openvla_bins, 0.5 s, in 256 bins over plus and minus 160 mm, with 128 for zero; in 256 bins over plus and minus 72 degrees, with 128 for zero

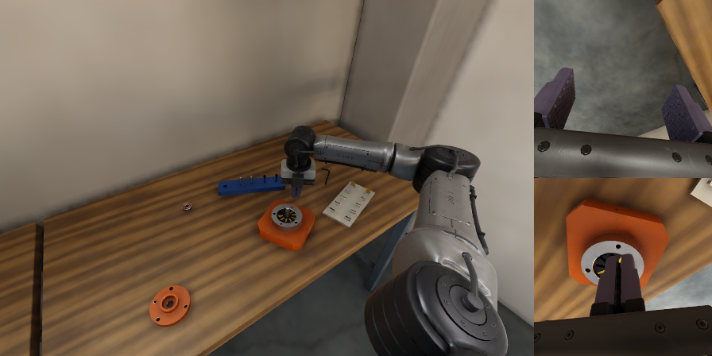R 89 41 777, 0 76 65, 100 5 -7, 3. L -366 320 177, 0 76 65, 26 -62 74, 94. Base. Head -75 40. Camera 1517, 0 -76 -65

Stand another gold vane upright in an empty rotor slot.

117 136 126 128 133 132 0 128 128 128 128 128 128 255 128 128 128 128 128
